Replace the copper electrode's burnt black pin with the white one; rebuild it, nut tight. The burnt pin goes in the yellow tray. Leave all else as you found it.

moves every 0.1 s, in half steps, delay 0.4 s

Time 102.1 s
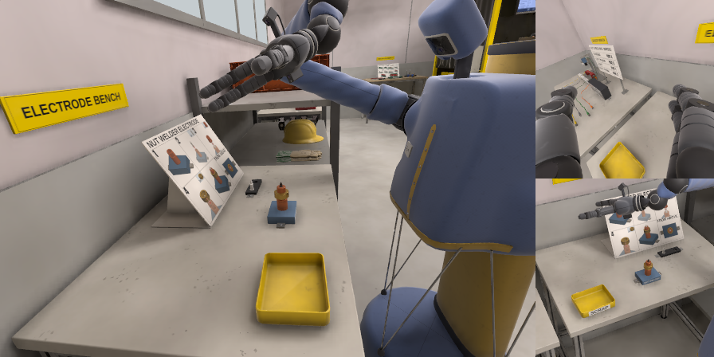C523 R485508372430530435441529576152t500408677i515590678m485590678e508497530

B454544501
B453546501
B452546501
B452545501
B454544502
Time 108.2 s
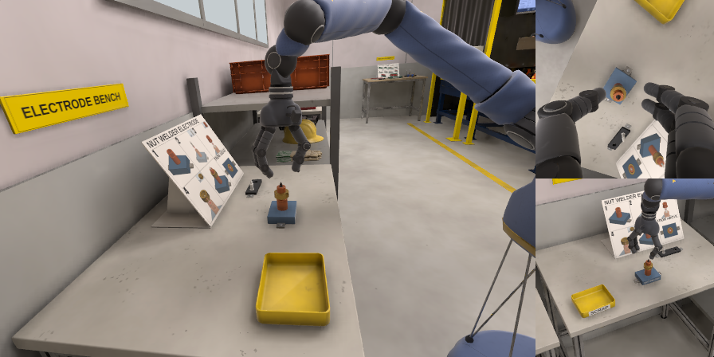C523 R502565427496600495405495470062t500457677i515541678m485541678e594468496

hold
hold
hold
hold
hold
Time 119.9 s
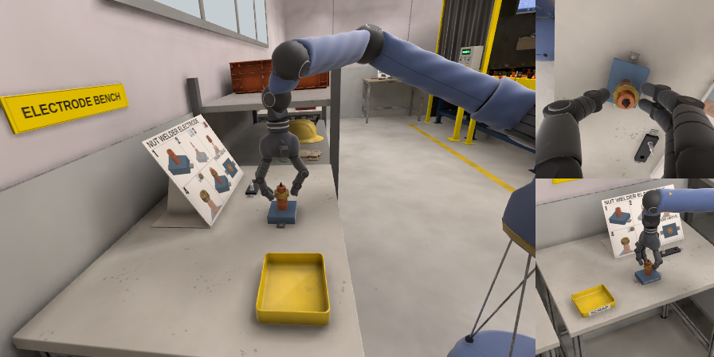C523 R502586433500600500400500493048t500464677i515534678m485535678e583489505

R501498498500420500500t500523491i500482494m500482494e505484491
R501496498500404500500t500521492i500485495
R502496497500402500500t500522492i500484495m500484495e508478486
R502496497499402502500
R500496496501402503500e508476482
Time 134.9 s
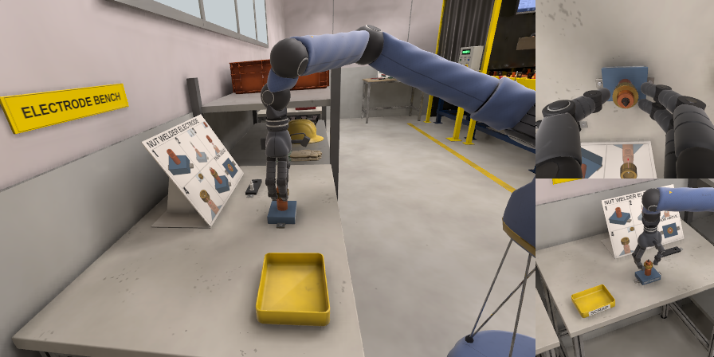C523 R502584434500600500476500403048t500464676i515535677m485535678e583490505

R503498499502494501500t500511500i500489500m500488500e506486494
R502494497500492500500t500511500i500489500e503492495
R501496498500486500500t500502500i500499500m500499500e499498497
R499496497499454502500t500509496i500496498m500493497
R499494497499422502500t500515494i500492497m500489496e505486491
R502494497500408500500t500517494i500490497m500488496
R503494495502404501500t500517494i500488497m500487496
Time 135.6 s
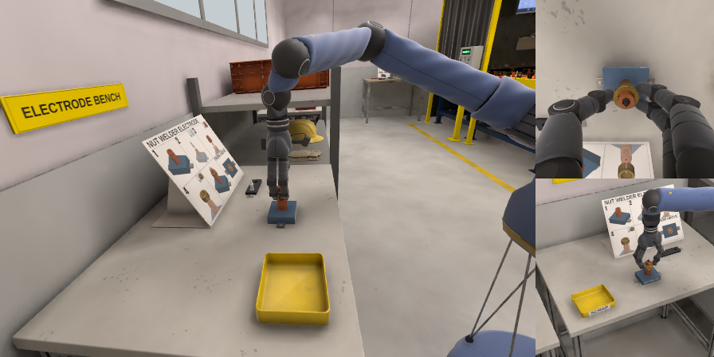C523 R502584434500600500479500402034t500471677i515527678m485528679e584487504

R502494497501404503500t500520492i500488496m500486495e507474483
R503492495500406500500
R503492495500404500500t500522492i500486496m500484495
R503494495499402502500e507476483
R503494495499400502500
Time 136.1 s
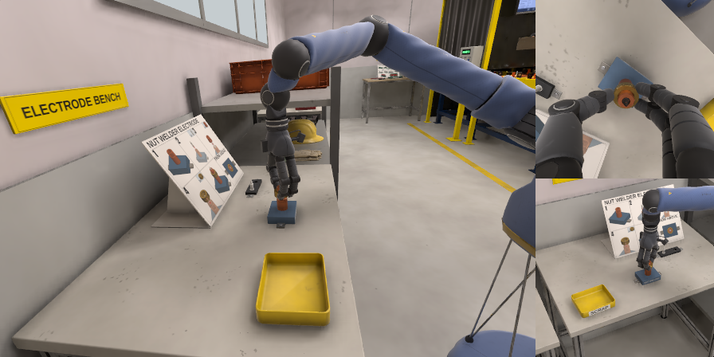C523 R502584434500600500547500411031t500473676i515526677m485527677e586483502

R504494493501400503500
R504494493502400501500
R504494493500400500500e512472472
R504494493499400502500e513470473
R506494494499400502500
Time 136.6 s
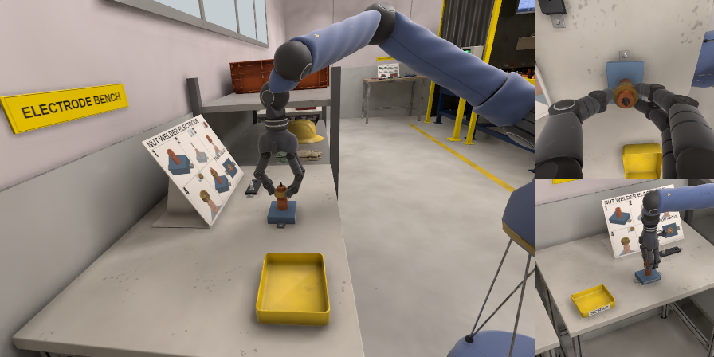C523 R501584434500600500599500485031t500473676i515525677m485526677e589475497

R506496494500400500500
R506496494500398500500
R506496494499396502500e515472470
R505496496499396502500
R505494496499396502500
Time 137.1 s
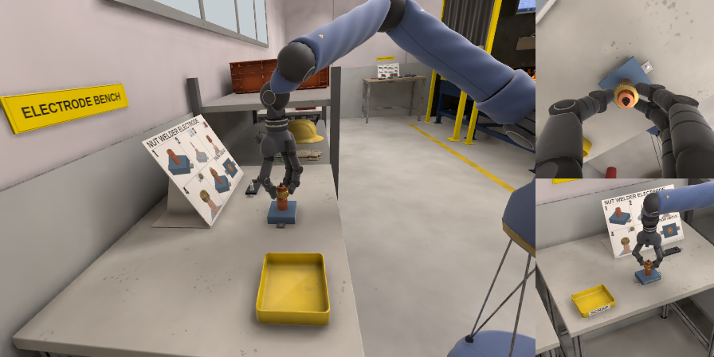C523 R501584433500600500569500572030t500473676i515525677m485526677e593466491

R505494496499400502500
R504496498500406500500e505488480
R504496498500438500500
R501496498500476500500
hold
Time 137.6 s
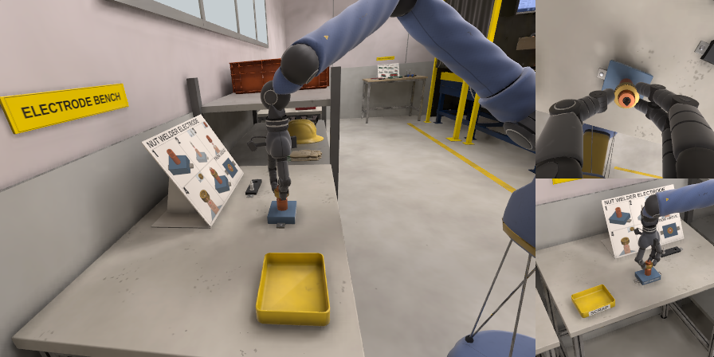C523 R502583433500600500478500597030t500474676i515526677m485527678e598458481

Rt500517494i500487496m500485496
hold
R499486497t500514495i500490497m500488496e490512513
R499474497e490516522
R501458498500502500500t500516494i500488496m500486495e493514524
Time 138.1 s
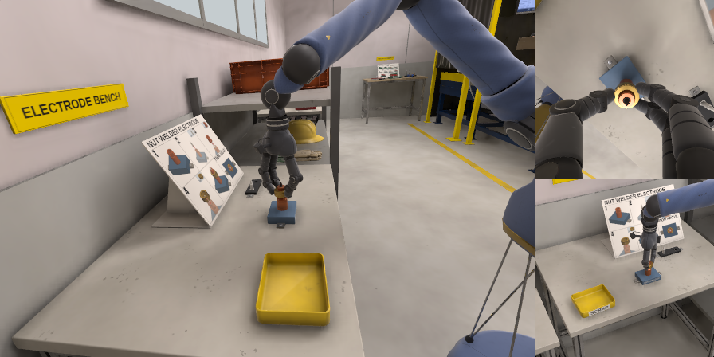C523 R502583433500600500436500576030t500474676i515526677m485527678e600455478

R499444497t500514495i500489497m500487496e494514522
R477442500500508500500t500516494i500488496m500486496e480522507
R448456502500514500500t500519493i500486495m500484495e467526474
R425478502501516498500t500521492i500484495m500482495e453532445
R411498502503516499500
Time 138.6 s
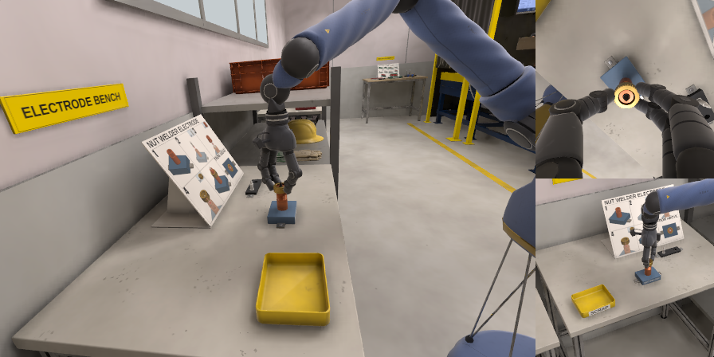C523 R502579433500600500436500577031t500474676i515527677m485527678e599456482

R410520503502518501500
R416538505502520501500
R436560507501520503500
R455578502501520503500
R476584502501518503500
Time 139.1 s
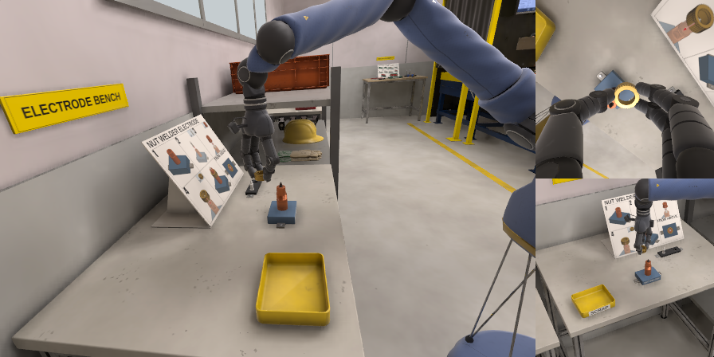C523 R486570434500600500446501584030t500474676i515526677m485527678e591463475

R492582498501514503500e462570529
R501564498501510503500e469562533
R504546500499508502500
R504530498
R504520498
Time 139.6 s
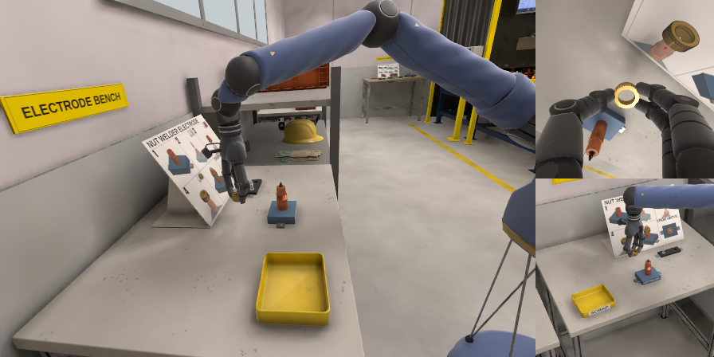C523 R469588435501600500462500593030t500474676i515526677m485527678e577480468

R502510497
hold
R501504498
R501504498500500500500
Rt500518494i500487496m500485496
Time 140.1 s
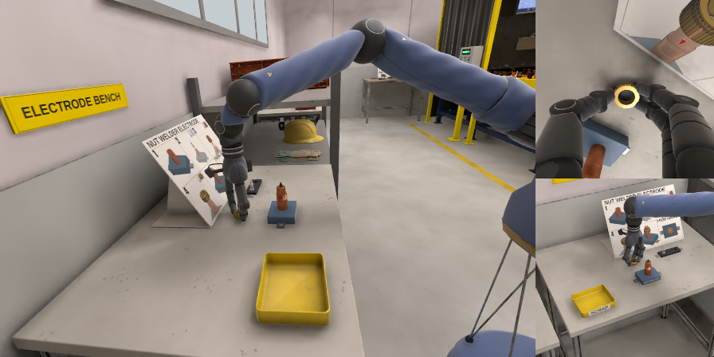C523 R469600435500600499467500595030t500474676i515526677m485527678e573489474

R502502497500502500500t500508498i500495499m500494499
R502500497500504500500t500499500i500501500m500501500
R503498499498504499500t500498500i500502500m500502500
Rt500497500i500503500m500503500
Rt500497500i500504500m500504500
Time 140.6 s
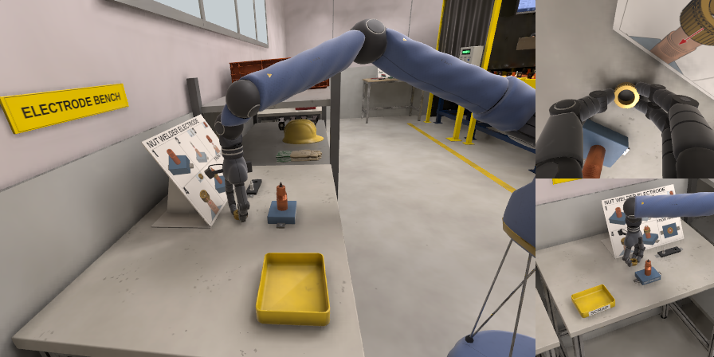C523 R469600435500600500468500595030t500474676i515526677m485526677e573489473

Rt500494500i500507501m500507501
Rt500494500i500508501m500508501
Rt500496500i500508501m500507501
Ri500507501m500506501
R502486497
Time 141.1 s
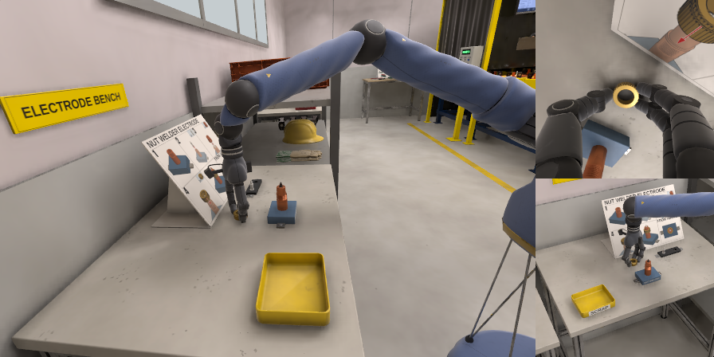C523 R469600435500600500470500595037t500469676i515529677m485529677e573489474

R502468497
R503444499501500510500i500498500m500499500
R505428499502502524500i500496499m500498499e533464554
R509418501502502532500m500497499e540470579
R509418501503502534500i500498500m500498500e542470575
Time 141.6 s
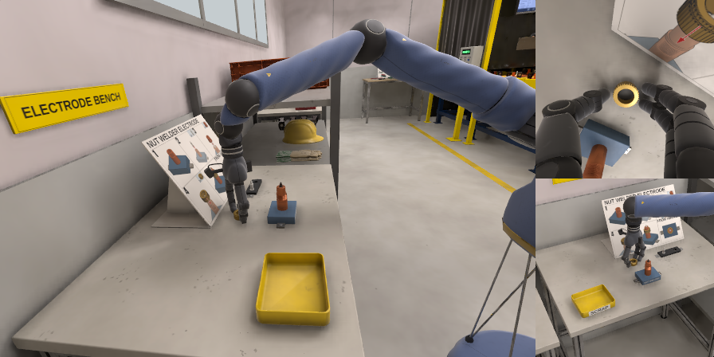C523 R469600435500600500470500595051t500464676i515538678m485537678e573489473

R511426497503502534500
R517432494503500534500t500501500i500499500
R529446494501500533500t500504500i500495500m500495500
R540456495501502533500
R551470495503502534500t500501500i500499500m500499500
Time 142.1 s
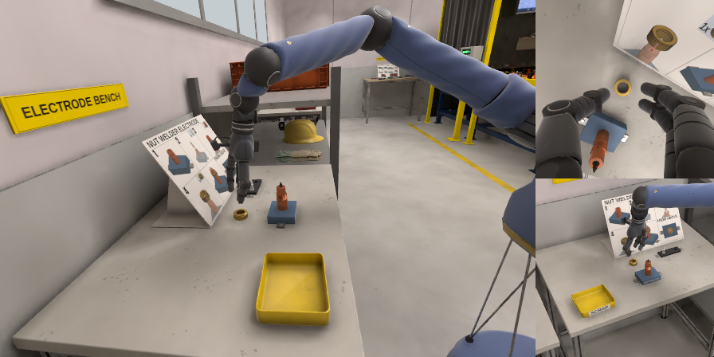C523 R470582435479598502472492596049t500464676i515535678m485535678e583479488

R562480492502502536500t500506499i500495499m500495499
R571492490500500535500t500501500i500499500m500499500
R577502491501500533500t500506499i500495499m500495499e537490540
R577508491502502532500t500499501i500500501m500500501
R573506489502500529500
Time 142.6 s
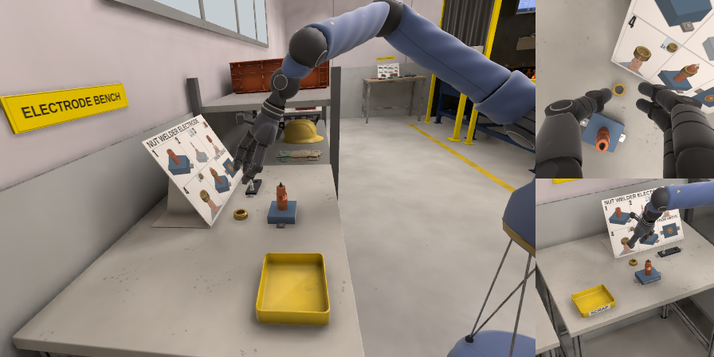C523 R478568435449586504478482596041t500467676i515531678m485531678e597469504

R558504492501500522500
R538502494501500514500m500501500
R519502495500500507500
hold
hold
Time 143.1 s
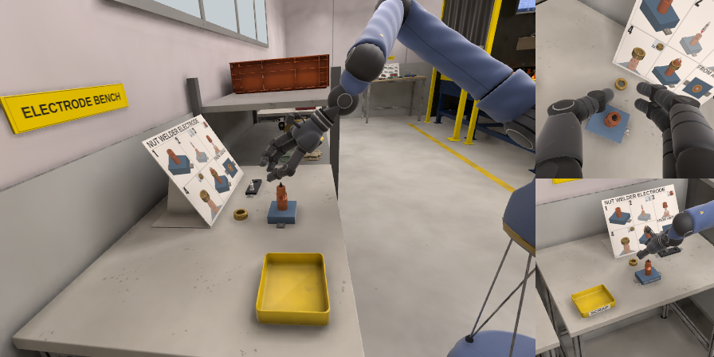C523 R497569433425565505485475596036t500470676i515529678m485529678e607465514

hold
hold
R503514499503500499500t500502499i500498499m500498499
R504532498t500505499i500496499m500496499
R502542497t500502500i500498500m500498500e471536506
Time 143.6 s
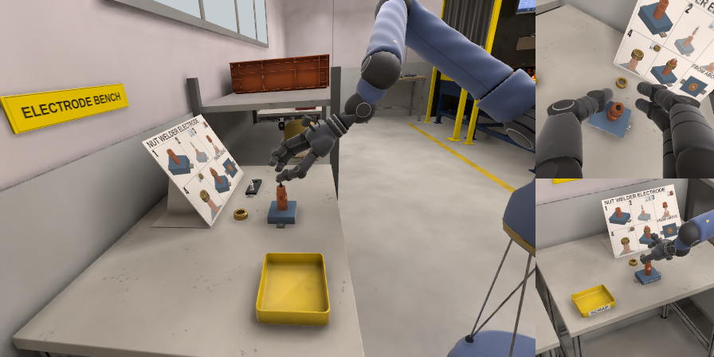C523 R502569433420560505487474596038t500469677i515529679m485530678e608465515

R501542498t500504499i500497499m500497499e466554519
R503536499t500498500i500501500m500501500e471548518
R503522499
R502508497t500498501m500501501
hold
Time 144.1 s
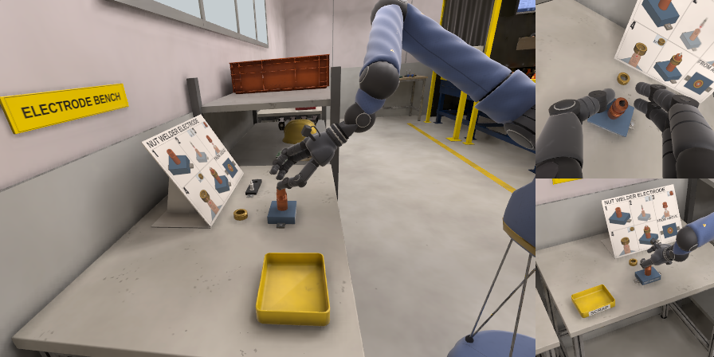C523 R502577432421560506487473595032t500472676i515527678m485527678e604468514

hold
Rt500504500i500497500m500496500
Rt500511500i500489500m500488500
Rt500505500i500496500m500496500
Rt500504499i500498500m500497499
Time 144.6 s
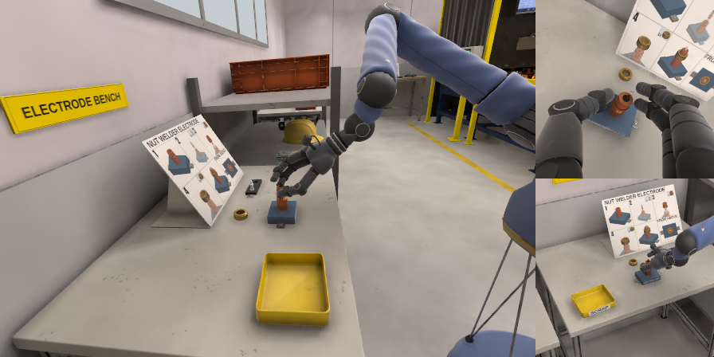C523 R502582433420560506487473595034t500471677i515527678m485528678e600474516

Rt500505498i500498499m500496498
Rt500507497i500496498m500494497
hold
Rt500506498i500497499m500493498
Ri500498500
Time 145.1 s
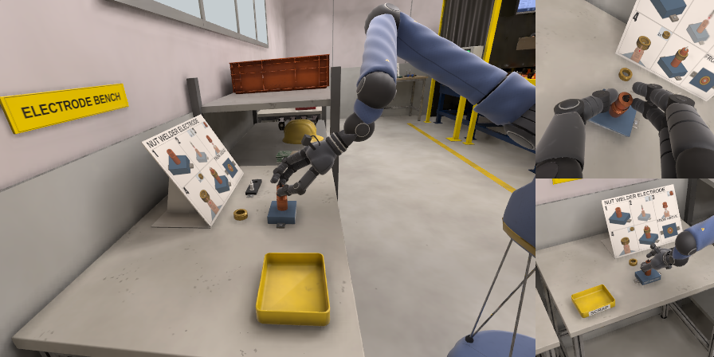C523 R502582433420560506487473595022t500478676i515522678m485522678e600474516

hold
hold
R501482498
R501466498
R503450499
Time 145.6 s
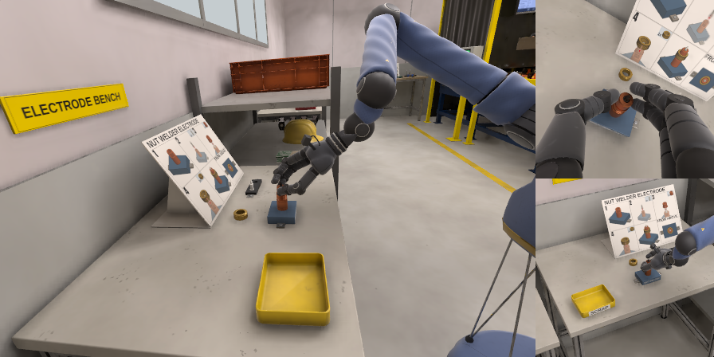C523 R502582433420560506487473595017t500480676i515517676m485522678e600474516

R504442505
R505448535e542492543
R508466574e554510573
R509484596e559532597
R510500603e558546599
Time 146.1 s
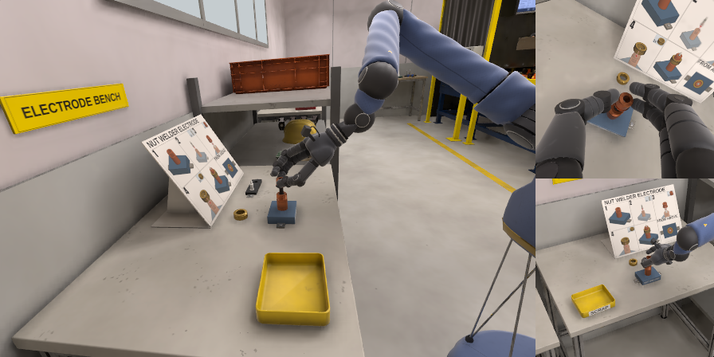C523 R502574433420560506487473595017t500480676i515517676m485521678e603472517

R509516600e555556597
R511532592e548564588
R509556579e535568576
R508574562e520570560
R505586540e501568542
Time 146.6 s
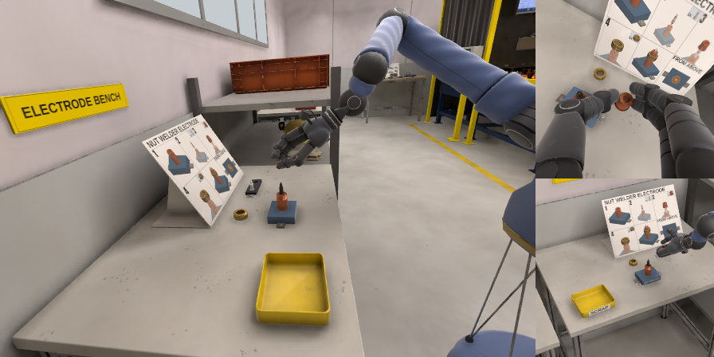C523 R504569455421560506487473595016t500480676i515517676m485521678e617475536

R502586520499502502500
R502570508e485566526
R503548502e488570528
R504530500e495560525
R503520499e498546520
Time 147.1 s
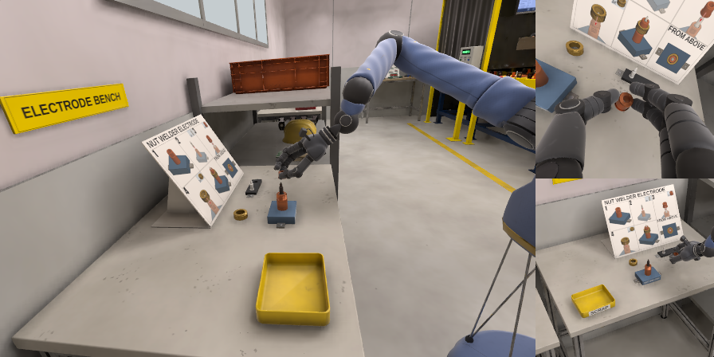C523 R505589473421560506487474596016t500480676i515517676m485521678e624492554

R502510497
hold
hold
hold
R501496498497502501500t500504499m500494499
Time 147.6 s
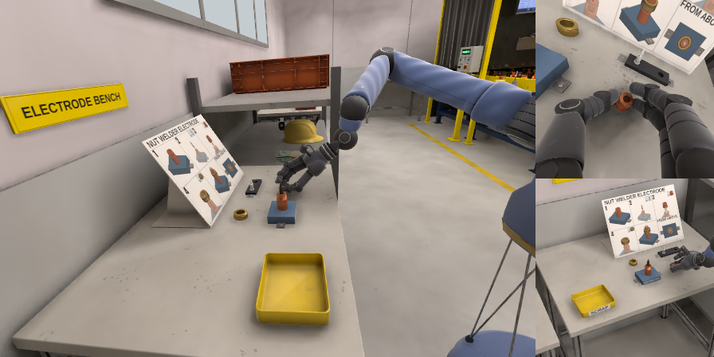C523 R505601474420560506487474596016t500480676i515517676m485521678e621506559

R501494498t500501500m500498500
R501494498497502501500t500499500i500501500m500501500
Rt500498500i500502500m500502500
Rt500497499i500504500m500503499
Rt500496499i500505500m500504499
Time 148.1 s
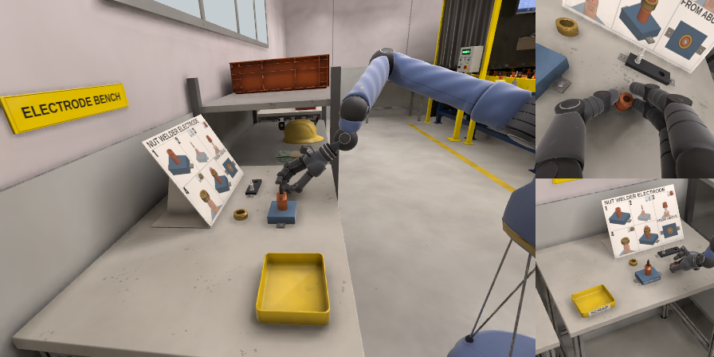C523 R505601474420560506488475596017t500480676i515517676m485522678e620507559

Rt500494500i500507501m500504500
Rt500495501i500506501
R502494497i500505501
R504478498i500503501
R503454499i500502501
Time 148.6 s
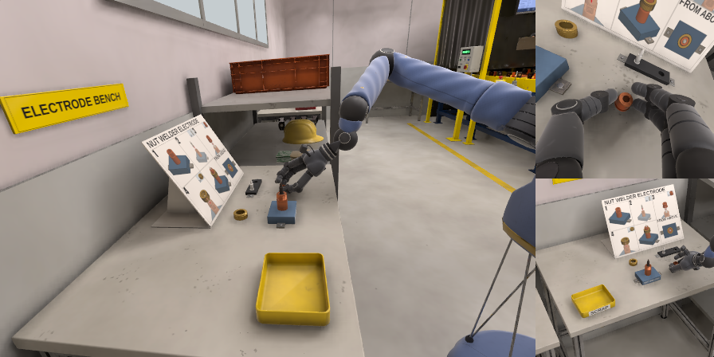C523 R505600474420560506489476596025t500476675i515521676m485525677e620507559

R502426497503498499500
R501406494505496499500t500499500e524456495
R500398479507496500500e516444484
R499400462507496500500t500503500i500497500m500497500e501442470
R496424435510494499500t500502500i500498500m500499500e476440449
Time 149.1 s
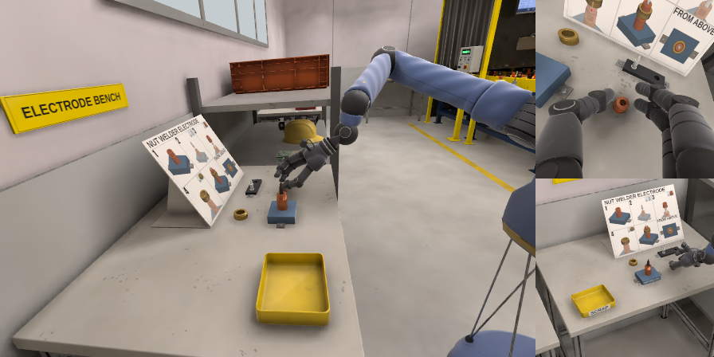C523 R505594474420560506489476596033t500472676i515527678m485527678e622505560

R494448411510494499500i500498500m500498500e453440429
R493474396508496498500t500501500e437448417
R493494392507496500500t500504499i500497499m500497499e433458412
R494504395506494501500t500501500i500499500m500499500e436468412
R496506403504496500500t500503499i500497499m500497499
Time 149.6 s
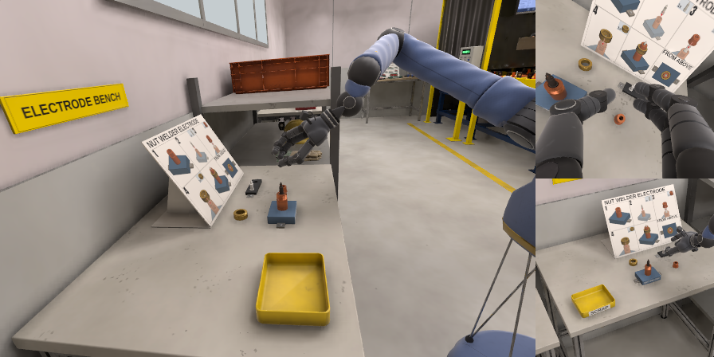C523 R505570463420560505483469594030t500473676i515525678m485526678e623489552

R498504427504496500500t500499500i500501500m500501500
R500502452t500503500i500498500m500498500
R502500476t500505499i500496499m500497499
R502498492t500506498m500495499
Rt500497501i500502501m500501501
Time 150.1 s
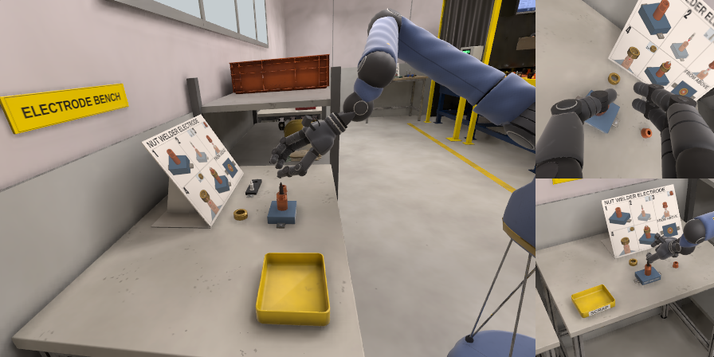C523 R503570436420560506479464591025t500476676i515523677m485523677e606477527

hold
hold
R502512497501500498500t500500501i500499500m500500501
R503528495t500504499i500497499m500497499
R502538497t500501500i500499500m500499500
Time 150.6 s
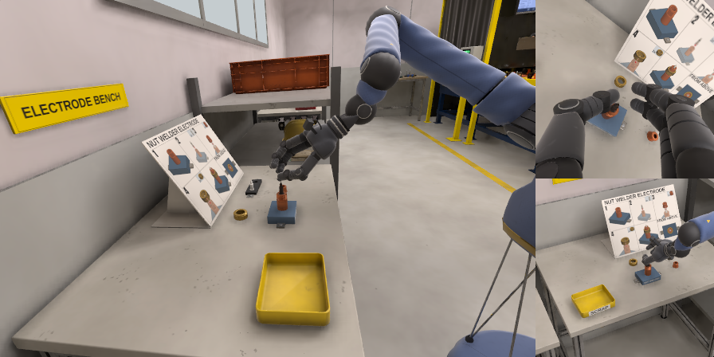C523 R503570432420560506479463590021t500478675i515521677m485521677e603475521

R502540497t500504499i500497499m500496499e482522499
R504534498t500501500i500500501m500499500e486518501
R502520497t500503499i500498499m500497499e489514503
R502508497t500499501i500500501m500500501
hold
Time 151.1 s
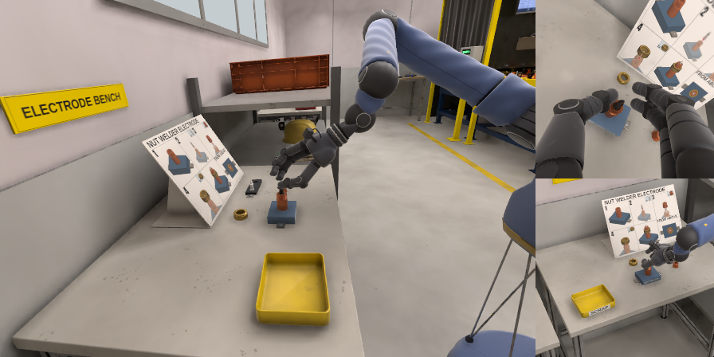C523 R503577432421560506478463590021t500478676i515521678m485521678e600478520

Rm500501501
Rt500504500i500496500m500496500
Rt500505500i500494500m500494500
Rt500505500i500494500m500494500
Rt500505500i500494500m500494500
Rt500505500i500494500m500494500
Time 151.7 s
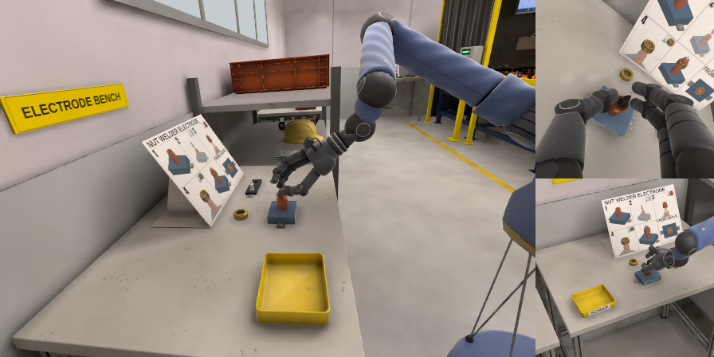C523 R503582432420560506478463590020t500478677i515521678m485520679e598480519

Rt500505500i500494500m500494500
Rt500500499i500494500m500499499
Rt500503499i500498499m500495498
Rt500506497i500498498m500493497
Rt500508497i500498498m500492497
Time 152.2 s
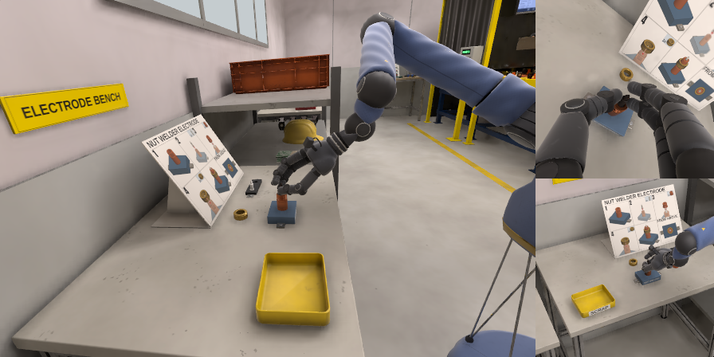C523 R503581432420560506478463590006t500485677i515513679m485514679e598480519

hold
Ri500498499m500491497
hold
hold
R502498497
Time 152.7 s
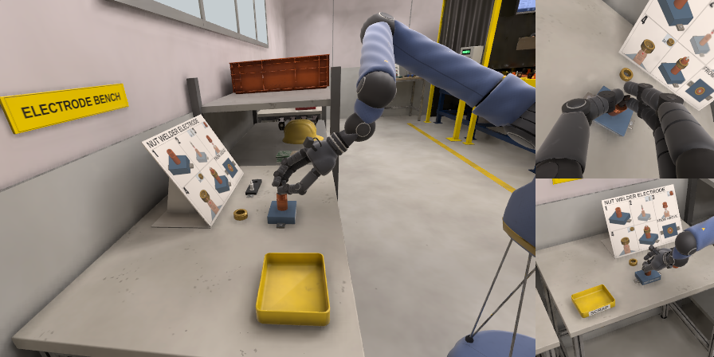C523 R503582432421560506478463590001t500487676i515507677m485513679e598480519

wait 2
R502480497
R501462494
R501444482
R500440465
R496460435e485470443
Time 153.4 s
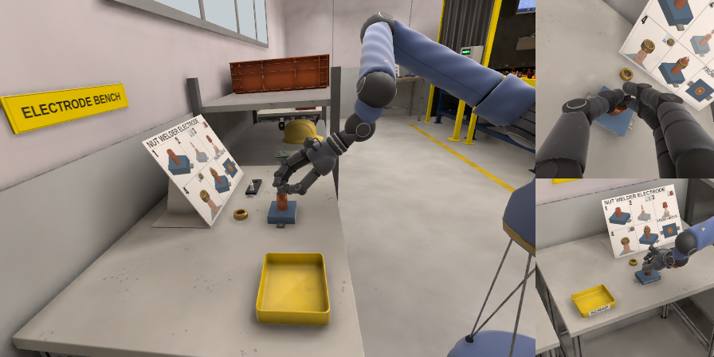C523 R503581432421560506478463590000t500488676i515506676m485513679e598480519

R493484405e463476412
R490498390e453486398
R492502391e455492398
R493502392e459496400
R493502392501498503500e462500399
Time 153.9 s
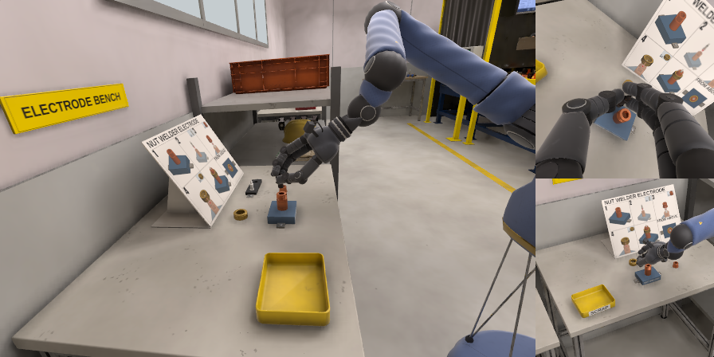C523 R502570421420560506478463590000t500488676i515506676m485513679e599473512

R492506394e463504400
R492512394e466510399
R494518395e468516400
R495526398e470524401
R494534406499500502500e471530407
